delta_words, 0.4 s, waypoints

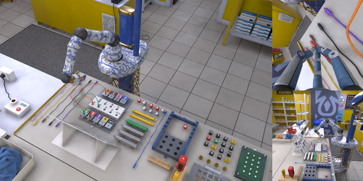R -392 1484 1494, 19 74 64, -21 67 -71, 0, tips 0 -6 148, 6 3 149, -6 3 149. Base. Camera 2382, 3 72 69, 100 -4 0

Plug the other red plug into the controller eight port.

R right 29 up 109 near 21 tipnear 13 cw 10 tipleft 5 open 10t500514492i482489488m519489487 B500500500
